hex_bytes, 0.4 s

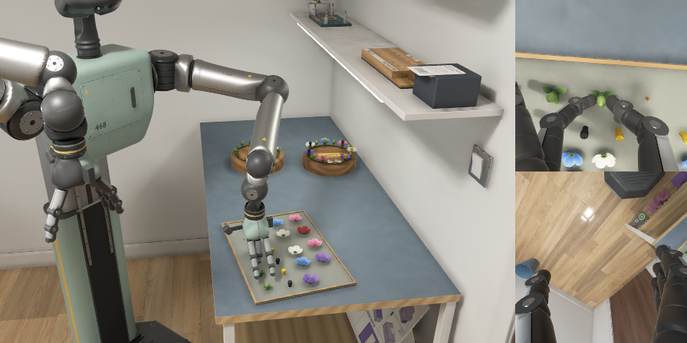R -361 551 894, 0 100 0, 60 0 80, 126, tips 0 -75 145, 23 74 147, 0 74 147, -23 74 147. L -13 915 1258, 0 100 0, -28 0 96, 10, tips 0 15 145, 23 -100 131, 0 -13 147, -23 -102 129. Base. Camera 944, 0 45 89, 100 1 0

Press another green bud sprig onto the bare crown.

8008008008008008000008008008008008008008008008008008008007FB8007B5800800800FFF8007B17D880088986E8008737D6800869858800800800
